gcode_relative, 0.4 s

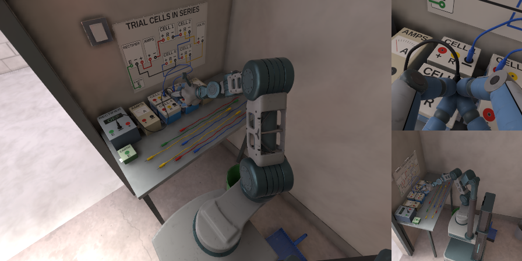R 627 -183 146, 80 32 -51, 1 -86 -51, 2, tips 0 -13 155, 13 0 156, 0 8 154, -8 0 154. Base. Head -34 50. Camera 4 120 695, 53 -36 -77, -56 -83 0

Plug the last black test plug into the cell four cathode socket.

G91 G1 X5.9 Y3.3 Z-15.2 A2.6 B-0.1 C-0.5 S0.0
